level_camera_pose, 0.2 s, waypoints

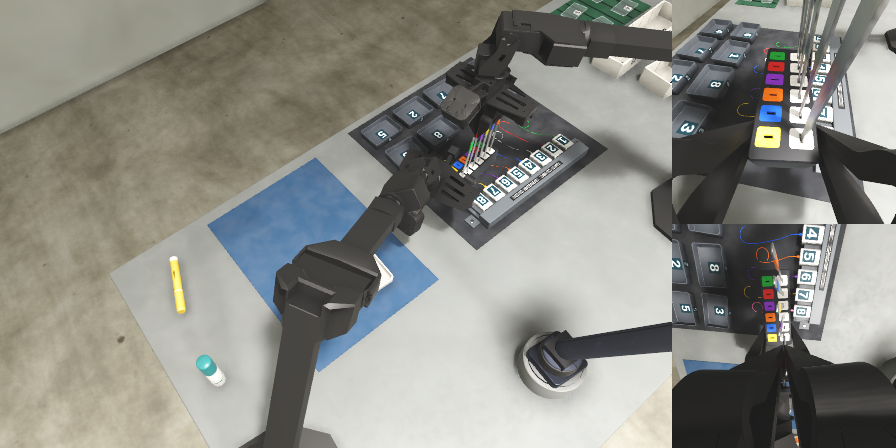R 201 683 629, -6 100 -2, 71 3 -70, 1. L 181 803 628, 51 67 53, 71 2 -71, 45. Camera 888, -6 83 55, 100 7 0
R550671407494600498571503430001 L545701407551567553571502429045

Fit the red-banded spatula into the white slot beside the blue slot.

R550672407495600498572502430000 L545701407551567553571502429034
